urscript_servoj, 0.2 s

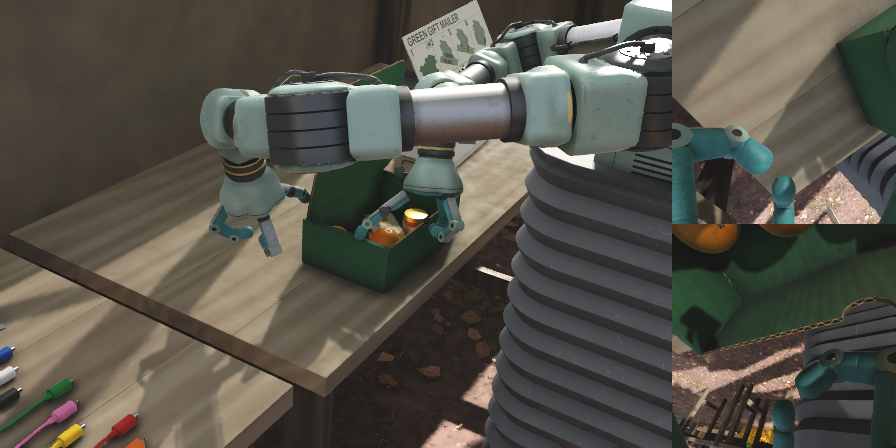R joints 69 16 -93 106 -124 81 31, 355 68 854, -19 32 -93, -82 -57 -3, 84, tips 0 -112 126, 16 10 108, -16 9 109. L joints 87 49 -106 86 -98 73 -78, 533 273 885, 0 -27 -96, -1 -96 27, 83, tips 0 111 127, 16 -9 108, -16 -10 108. Torso joints 406. Base. Camera -174 1151 1539, 48 -74 -48, -82 -57 5
servoj([1.1969, 0.2749, -1.6176, 1.8519, -2.1699, 1.4204, 0.5346]) # right
rq_move(104) # right
set_thumb([0.000, -0.112, 0.126]) # right
set_index([0.016, 0.010, 0.108]) # right
set_middle([-0.016, 0.009, 0.109]) # right
servoj([1.5111, 0.8487, -1.8533, 1.5007, -1.7087, 1.2766, -1.3652]) # left
rq_move(106) # left
set_thumb([0.000, 0.111, 0.127]) # left
set_index([0.016, -0.009, 0.108]) # left
set_middle([-0.016, -0.010, 0.108]) # left
set_torso([0.406])
set_base([0.000, 0.000, 0.0000])

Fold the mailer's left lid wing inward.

servoj([1.1976, 0.2665, -1.6208, 1.8252, -2.1452, 1.4314, 0.5147]) # right
rq_move(107) # right
set_thumb([0.000, -0.110, 0.128]) # right
set_index([0.016, 0.009, 0.108]) # right
set_middle([-0.017, 0.009, 0.109]) # right
servoj([1.5392, 0.9065, -1.8795, 1.7443, -1.8733, 1.2505, -0.9438]) # left
set_thumb([0.000, 0.112, 0.126]) # left
set_index([0.016, -0.010, 0.108]) # left
set_middle([-0.017, -0.009, 0.108]) # left
set_base([0.000, 0.000, -0.0001])
